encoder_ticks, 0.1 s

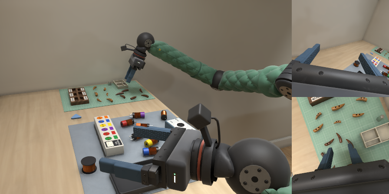R joints -39 65 69 106 -107 94 8, 475 -881 82, 42 -13 -90, -30 -95 0, 42. L joints 64 26 -47 106 -128 39 15, 868 -85 242, 60 -80 -7, -80 -60 -2, 110. Torso joints 442. Camera 1032 270 490, -46 -81 -37, -87 50 0
1602,2788,2837,3253,829,3118,2134,42,2774,2341,1511,3250,596,2497,2215,110,442

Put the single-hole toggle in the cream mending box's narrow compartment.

1602,2789,2836,3252,829,3119,2133,19,2774,2341,1511,3250,596,2497,2215,110,442
